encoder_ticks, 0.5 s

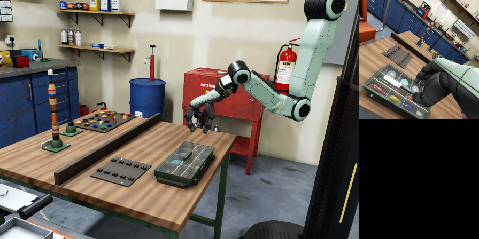R joints -36 2 120 -27 -95 39, 499 208 177, 1 1 -100, 98 -21 1, 29, tips 19 34 149, 31 81 150, 8 83 150, -13 49 78. Torso joints 703. Base. Camera 396 1270 562, 16 -93 -32, -98 -19 5
1640,2074,3419,1746,970,2497,29,19,34,149,31,81,150,8,83,150,-13,49,78,703,0,0,2048

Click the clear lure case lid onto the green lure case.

1639,2078,3422,1747,959,2493,41,19,26,149,31,87,150,8,87,150,-13,49,80,703,0,0,2048
